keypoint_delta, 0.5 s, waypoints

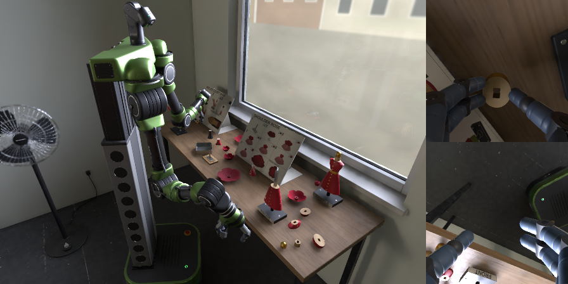R 62 794 681, 6 99 15, -93 0 37, 57, tips 0 -38 146, 12 36 146, -12 36 146. L -141 861 1876, 2 99 16, -100 2 0, 27, tips 0 23 145, 12 -22 146, -12 -21 147. Base. Camera 1737, -1 49 87, 100 2 0

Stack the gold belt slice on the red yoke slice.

R500500499504501499496501503t500500500i500500500m500500500 L548437374542495526504497494t500486495i500511496m500512496 B500500500
